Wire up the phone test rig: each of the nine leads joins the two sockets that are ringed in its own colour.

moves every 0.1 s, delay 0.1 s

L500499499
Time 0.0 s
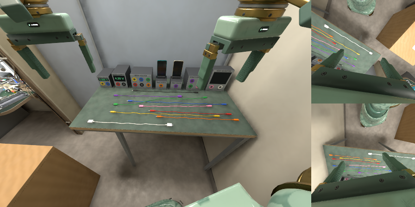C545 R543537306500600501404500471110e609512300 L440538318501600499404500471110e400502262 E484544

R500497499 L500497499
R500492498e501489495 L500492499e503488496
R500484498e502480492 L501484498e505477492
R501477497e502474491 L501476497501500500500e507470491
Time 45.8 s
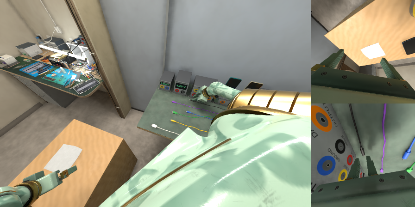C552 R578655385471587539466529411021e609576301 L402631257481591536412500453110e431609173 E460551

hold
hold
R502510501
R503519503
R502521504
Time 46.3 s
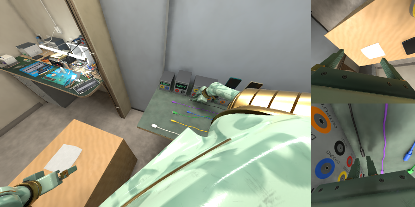C552 R579658386472587539466529411021e608577301 L402631257481591536412500453110e431609174 E460551

R501515504
R501508502
hold
R500503498498501501500
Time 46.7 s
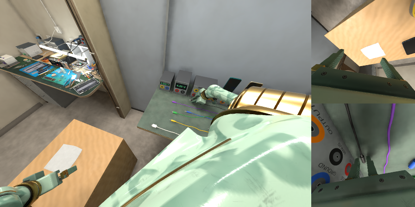C551 R579663387471587539466529411021e604582303 L402632257481591536412500453110e431609174 E460551

R499503496495500502500
R498503493492500502500
R497504490490500503500
R497504489489500504500
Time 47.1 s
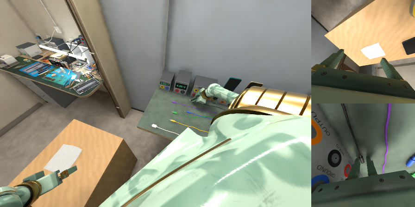C552 R579663385469589533465521409020e603581304 L402632257481591536412500453110e431609173 E460551

R497503489489500504500
R497503490490500503500
R497502492492499503500
hold
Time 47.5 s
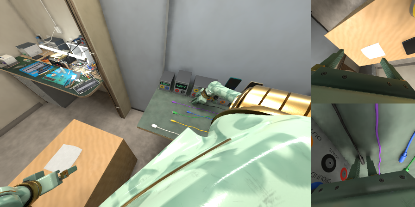C552 R577664382464591521464507407020e601581307 L402631257481591536412500453110e431609173 E460551

R499501497498500501500
hold
R499501498499500500497
hold
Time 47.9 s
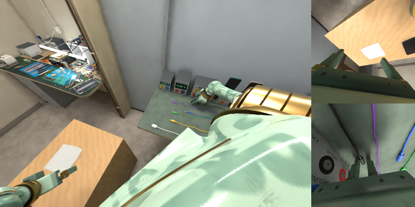C552 R577664382463591518464504407021e601581308 L402631257481591536412500453110e431609173 E460551

hold
hold
R500501500500500500483
hold
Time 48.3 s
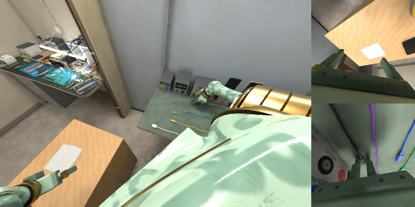C552 R577664381463591518464504407011e601581308 L402631257481591536412500453110e431609173 E460551

hold
hold
R500494499500502500500
R499483497500504500500
R498468494500506500500
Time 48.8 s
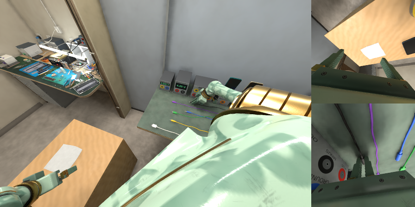C552 R577663381464591518463504407011e601580307 L402631256481592536412500453110e431609173 E460551

R496456491500509501500
R492455491499512501500
R488462495499516501500
R487472499499518501500
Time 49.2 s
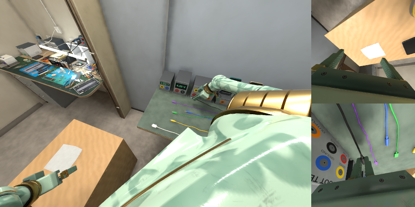C552 R575646378467591524449504414011e612567303 L402631257481591536412500453110e431609174 E460551

R487480502499520501500
R488487504499520501500
R488491506499520500500
R488494506500520500500
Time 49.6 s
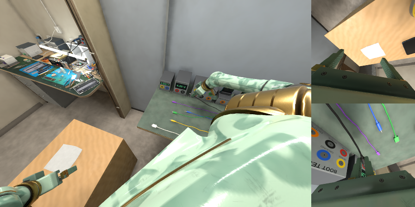C552 R570638379474591532427503432011e615560303 L402631257481591536412500453110e431609173 E460551

R487496507500520501500e495499510
R488497507500520501500e494501510
R489497507500520501500
R489498506499520500500
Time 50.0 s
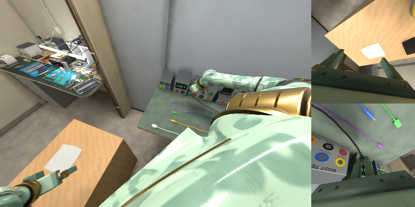C552 R565637382484591538410502456011e613559307 L402631257481591536412500453110e431609173 E460551

R488499507499521500500
R488500507500520501500
R489501507500520501500
R490502507500521501500
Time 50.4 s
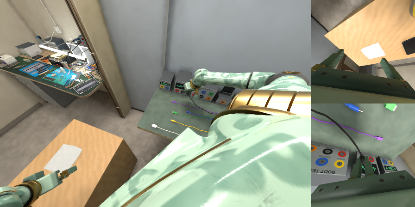C552 R560637385494591540401501483011e609557314 L402631257481592536412500453110e431609173 E460551

R490503507500521501500
R490507507500520501500
R490510508500520500500
R492518509500518500500
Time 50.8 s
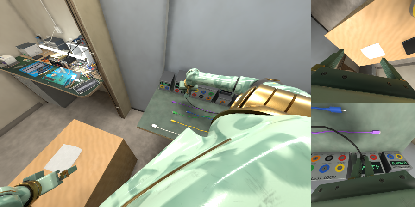C552 R555639388505591540401500512011e603567317 L402631257481591536412500453110e431609173 E460551

R495528510501515501500
R499534509501512501500
R503533509501508500500
R504524509500505500500
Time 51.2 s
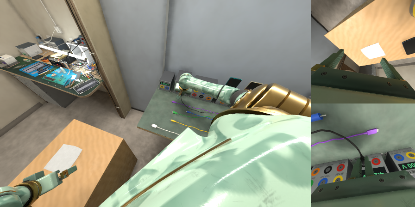C552 R554651392513591538406500533011e592580318 L402631257481592536412500453110e431609173 E460551

R504512507
R503502504
hold
R501499501
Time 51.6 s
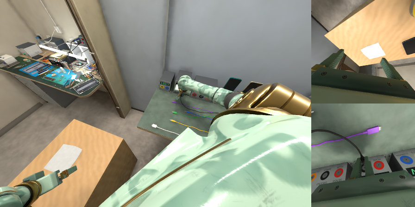C552 R555656395514591538407500536011e588584318 L402631257481591536412500453110e431609173 E460551

hold
R500500500
hold
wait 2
R502498501
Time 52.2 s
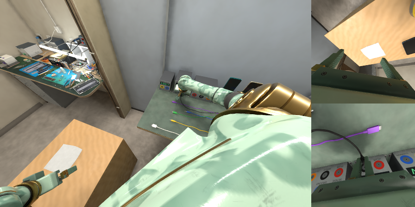C552 R555656395514591538406500535011e587584318 L402631257481591536412500453110e431609173 E460551

R504497502
R504497503
R503499504
R502499506
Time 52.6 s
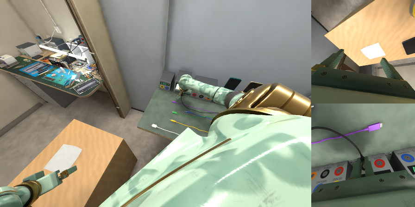C552 R556655396514592538406500535011e588583319 L402631257481591536412500453110e431609173 E460551

R502500506
hold
R501499502
hold
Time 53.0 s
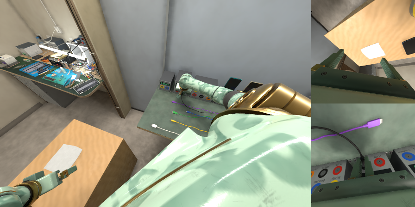C552 R557655398514592537406500535011e587584319 L402631257481591536412500453110e431609173 E460551

hold
R502499504
R503499507
R504500509
R504500509
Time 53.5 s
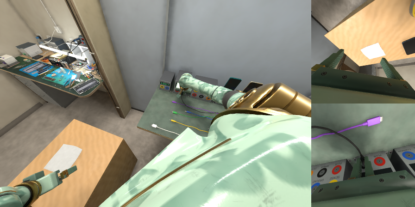C552 R557655399514592537406500535011e586584320 L402631257481591536412500453110e431609174 E460551

R504500509502500499500
hold
R504500507
hold
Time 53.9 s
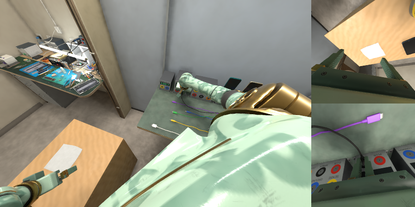C551 R557655400514592537406500535011e585584321 L402632257481591536412500453110e431609174 E460551

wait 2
R501500501
R500499498
R500499497
hold
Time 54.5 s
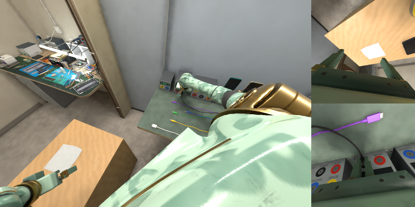C552 R557655400514591538406500535011e586584320 L402631256481592535412500453110e431609173 E460551

hold
hold
R500499497499500500514
hold
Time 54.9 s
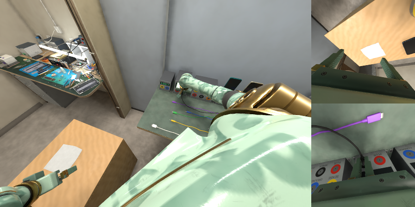C552 R557655400514591539406500535011e586584320 L402631256481592535412500453110e431609173 E460551

hold
hold
R500499500
R498491497
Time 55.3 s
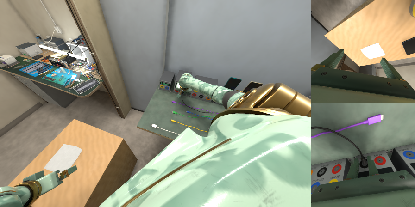C552 R557655399514591538406500535025e586584320 L402631257481591536412500453110e431609173 E460551

R497482492
R494473485
R493468479500499500500
R493470474500495500500
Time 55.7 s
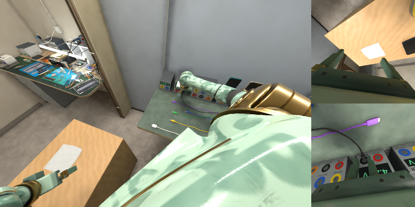C552 R556648396514591538406500535025e590581319 L402631257481592536412500453110e431609173 E460551

R495475471500489500500
R499484474499484500500
R502492479499481500500
R503497483499481500500
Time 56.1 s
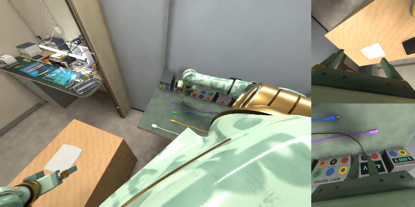C552 R554638386509591540402500522025e601570317 L402631257481591536412500453110e431609173 E460551

R503498485499481500500
R503498485499480500500e514476494
R504499485500480500500e514487487
R504500486500480501500
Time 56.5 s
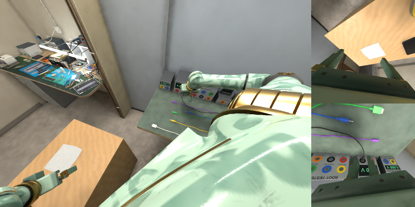C552 R556637379498591541400500494025e608558315 L402632257481591536412500453110e431609173 E460551

R505500486500481501500
R505500487500481500500
R505501486500481500500
R505501487500481500500e508508480
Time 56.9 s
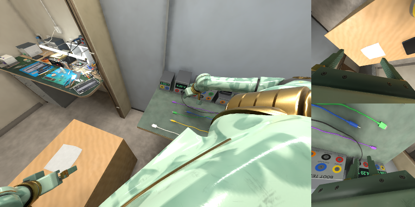C552 R558637373486591538406500466025e614557307 L402632257481591536412500453110e431609173 E460551

R505501487500481500497e507514476
R505501486500480500500e505514478
R505502486500480500500e504512480
R505504487501481500500e502512483
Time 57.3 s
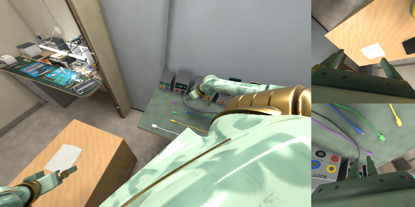C552 R560637368476591533419500442022e617562298 L402632257481591536412500453110e431609173 E460551

R505505487501481500500e500514483
R505507487500480500500e500510487
R505510487500480500500
R504517489500481500500
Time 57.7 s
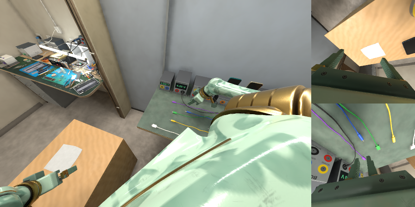C552 R563639362468591525438500421022e617567291 L402632257481591536412500453110e431609173 E460551

R503525491500483500500
R502533495500486500500
R502535498501489499500
R501525500
